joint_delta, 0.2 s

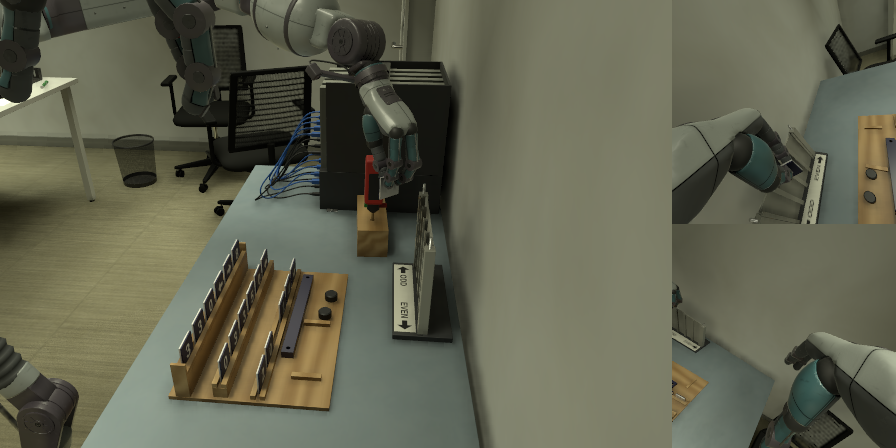R joints 16 124 23 119 102 -57 45, 605 -339 1340, 0 0 -100, 100 0 0, 119, tips 21 -14 152, 30 130 154, 6 130 155. L joints 124 47 -111 88 108 -39 -16, 828 190 1049, 4 -2 -100, -65 76 -4, 0, tips 21 -48 153, 29 -68 155, 6 -69 154. Torso joints 490. Base. Camera 808 -720 1433, -7 88 -47, 100 8 0

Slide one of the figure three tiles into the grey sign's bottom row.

Rt500500500 L526494460506423528650499t502486495i500511496m500503498 B500500500
